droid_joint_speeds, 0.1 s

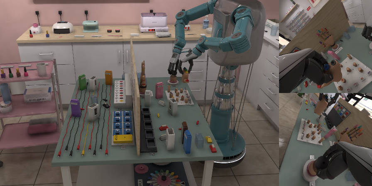R joints 69 25 -108 98 32 -39 49, 403 -8 93, -1 -2 -100, 62 79 -2, 44, tips 15 17 124, 21 75 125, 4 76 126. L joints 65 69 -94 136 23 -68 82, 377 253 203, 0 0 -100, -100 0 0, 24, tips 15 -25 124, 22 -64 125, 4 -64 125. Torso joints 417. Base. Camera 764 1960 921, -5 -89 -45, -100 5 0

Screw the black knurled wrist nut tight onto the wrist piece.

[-0.03, -0.01, 0.00, -0.04, -0.02, 0.02, 0.00, 0.70, 0.000, 0.000, 0.000, 0.000, 0.000, 0.000, 0.000, 0.000, 0.000, 0.00, 0.00, 0.00, 0.00, 0.00, 0.00, 0.00, 0.90, 0.000, 0.000, 0.000, 0.000, 0.000, 0.000, 0.000, 0.000, 0.000, 0.000, 0.000, 0.000, 0.00]
